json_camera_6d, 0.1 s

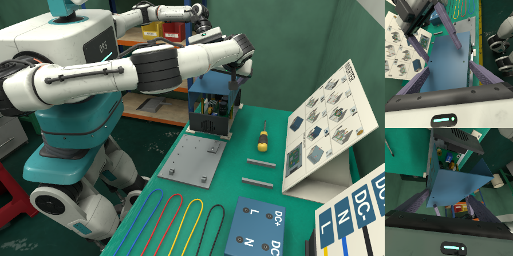R 101 -179 945, -10 13 99, -98 -20 -7, 128. L 83 -211 994, 21 97 -15, -93 25 26, 128. Base. Camera 579, -3 -82 -57
{"right": {"position": [0.101, -0.179, 0.945], "rotation": [-0.192, 0.970, -0.147, -0.976, -0.204, -0.073], "gripper": 0.128}, "left": {"position": [0.083, -0.211, 0.994], "rotation": [-0.291, -0.084, -0.953, -0.933, 0.245, 0.264], "gripper": 0.128}, "base": [0.000, 0.000, 0.000]}

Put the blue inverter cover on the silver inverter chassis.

{"right": {"position": [0.091, -0.180, 0.950], "rotation": [-0.187, 0.971, -0.147, -0.973, -0.203, -0.109], "gripper": 0.128}, "left": {"position": [0.089, -0.212, 0.992], "rotation": [-0.281, -0.083, -0.956, -0.928, 0.280, 0.248], "gripper": 0.128}, "base": [0.000, 0.000, 0.000]}
